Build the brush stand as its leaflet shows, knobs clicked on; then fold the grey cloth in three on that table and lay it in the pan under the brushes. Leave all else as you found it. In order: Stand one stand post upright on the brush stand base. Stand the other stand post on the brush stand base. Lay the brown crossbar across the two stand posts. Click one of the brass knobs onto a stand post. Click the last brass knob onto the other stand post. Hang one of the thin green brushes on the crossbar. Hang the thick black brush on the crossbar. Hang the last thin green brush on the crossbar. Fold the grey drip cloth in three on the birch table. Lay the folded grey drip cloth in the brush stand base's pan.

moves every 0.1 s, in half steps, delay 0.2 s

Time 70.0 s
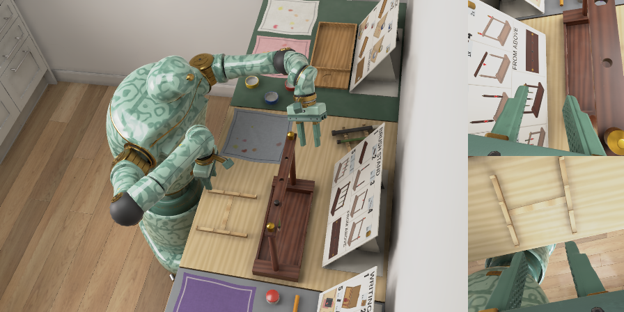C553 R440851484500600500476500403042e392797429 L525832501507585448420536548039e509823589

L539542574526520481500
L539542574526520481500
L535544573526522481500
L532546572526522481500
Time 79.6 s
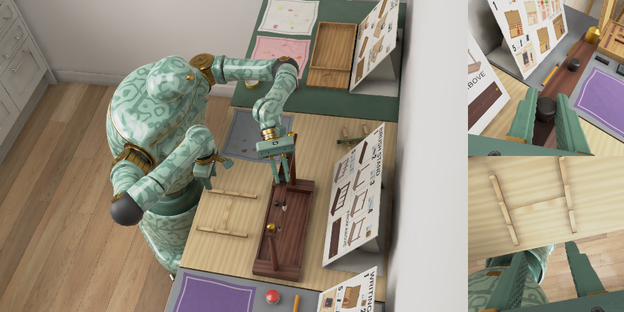C553 R440851484500600500476500403042e392797429 L497832465514551415401501485020e508826579

hold
hold
L498488507
L497470518
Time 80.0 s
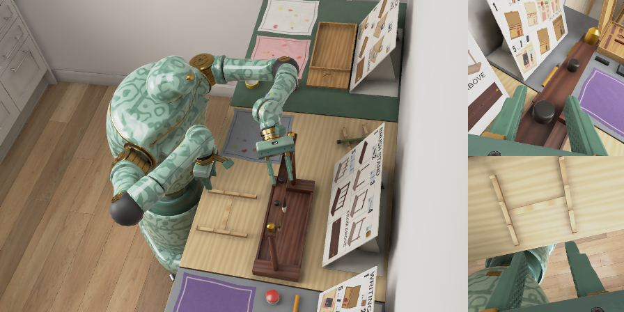C553 R440851484500600500476500403042e393797429 L497832465514551415401501485042e508826579

L495460531506504495500
L492460543518512487500
L495466556524518482497
L500472571527520480500
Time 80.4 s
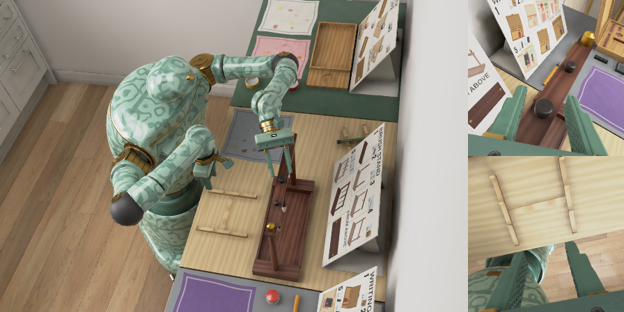C553 R440851484500600500476500403042e393797429 L497825472513556418401508490042e507820582

L503480581527522480500
L507486586527522480500
L513492586527520480500
L515496586529520478500
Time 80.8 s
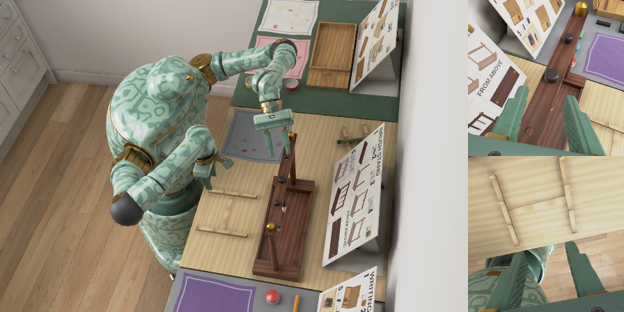C553 R440851484500600500476500403042e392797429 L498821487511567427403522506039e507813592

L517504585529520478497
L520510583529520481500
L525516576529520481500
L528522571529520478500
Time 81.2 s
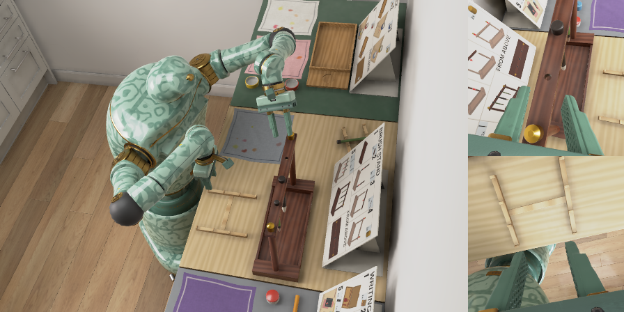C553 R440851484500600500476500403042e392797429 L502822505512579440409533525036e507810602

L531528568529520478500
L531532565529520478500
L535536560529520478497
L536540556527518480500
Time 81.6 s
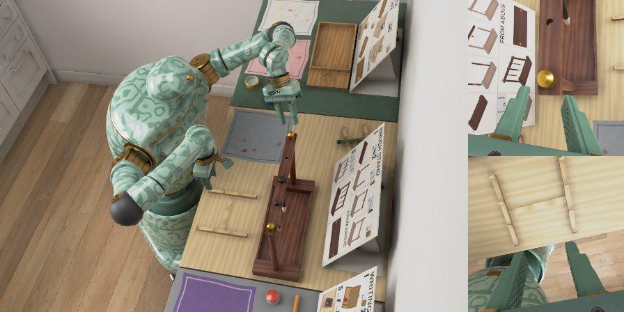C553 R440851484500600500476500403042e392797429 L508827519517587454420540545036e506811609

L538544552527518480500
L540546547529520478500
L542546543529520478500
L542550540527518480500
